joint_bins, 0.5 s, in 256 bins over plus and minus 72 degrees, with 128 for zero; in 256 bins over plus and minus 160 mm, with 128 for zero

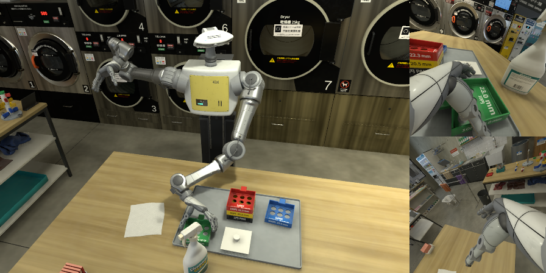R joints -48 69 100 132 -96 94 -66, 298 -522 1273, 79 22 -58, 11 -97 -23, 104, tips 9 -10 133, 25 112 135, 7 113 135, -11 113 131. L joints 47 -1 -55 50 -19 -94 163, 764 52 817, 74 6 -67, 1 -100 -7, 104, tips 7 25 126, 25 -127 125, 7 -128 126, -11 -128 122. Torso joints 735. Base. Camera 1604 310 1876, -82 -19 -55, -20 98 -4

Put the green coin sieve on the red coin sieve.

128 128 128 128 128 128 128 255 128 128 128 128 128 128 128 128 128 128 128 128 128 128 128 127 128 129 129 255 128 124 130 128 134 132 128 136 133 128 136 133 128 128 128 128
